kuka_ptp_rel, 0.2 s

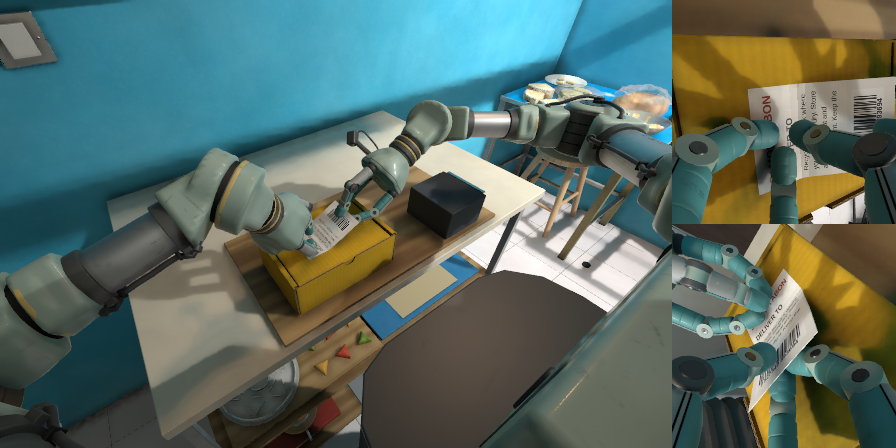R joints 76 47 -80 104 -70 54 -72, 481 -47 116, -2 87 -50, 10 -50 -86, 4, tips 0 -14 147, 7 4 147, -7 3 147. L joints 83 40 -78 122 -127 78 2, 479 42 107, 29 -50 -82, 41 -71 58, 9, tips 0 13 146, 11 -6 146, -11 -6 147. Torso joints 288. Base. Camera 110 213 503, 62 -40 -67, -56 -83 -3

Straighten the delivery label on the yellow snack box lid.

R: GRIP(3.8)
R: SET_thumb({thumb_x 0.0, thumb_y -1.4, thumb_z 0.0})
L: GRIP(18.9)
L: SET_middle({middle_x -1.1, middle_y -0.1, middle_z 0.0})
